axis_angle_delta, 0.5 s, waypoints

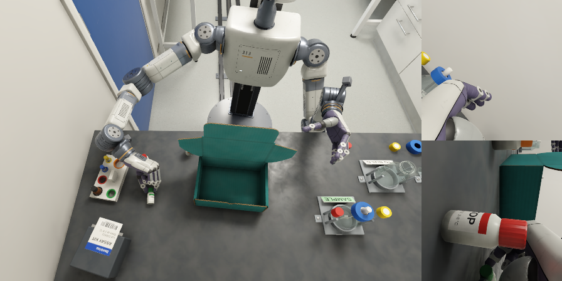R 703 -299 836, 73 24 -64, -24 97 8, 7, tips 15 30 125, 16 60 126, 6 44 74, -10 40 66, -22 40 59. L 525 207 1035, 71 -70 8, -70 -71 -7, 96, tips 15 12 123, 21 -106 124, 4 -106 125, -13 -107 122, -28 -104 102. Base. Camera 892 -65 1638, -46 -7 -89, -18 98 1

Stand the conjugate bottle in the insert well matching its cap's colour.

right position: 0.0 0.0 0.8; gripper: 0.0; thumb: 0.1 1.6 -0.5; index: 0.2 -1.5 -0.6; middle: 0.0 0.0 -0.4; ring: 0.0 0.0 -0.4; little: 0.1 0.0 -0.3
